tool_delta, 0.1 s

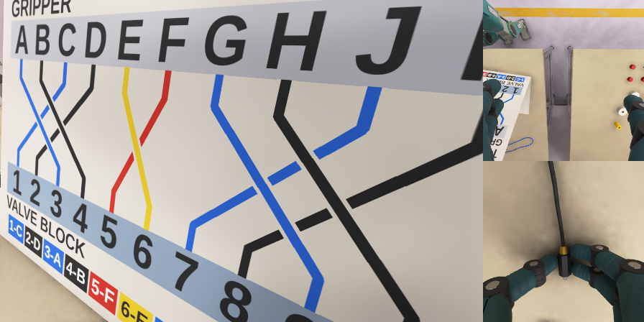R 116 187 361, -1 100 2, -87 0 -50, 13, tips 0 -15 143, 12 16 145, -12 16 145. L -449 -169 70, -1 100 -1, -95 -1 30, 126, tips 0 75 145, 12 -74 147, -12 -74 147. Base. Head 0 36. Camera 202, 0 58 81, 100 0 0

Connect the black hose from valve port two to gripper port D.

R500499505500500500487t500506498i500495499m500495499 L499500500500500500500
